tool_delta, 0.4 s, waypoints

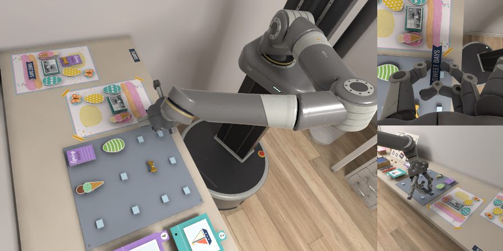R 18 732 553, -19 86 47, 90 -4 43, 20, tips 0 -33 176, 30 126 155, 0 10 176, -30 -25 119. Camera 1631, 14 80 59, 98 -18 0

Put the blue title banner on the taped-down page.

R605485566501500499485t500504498i500500500m500494498r500500500
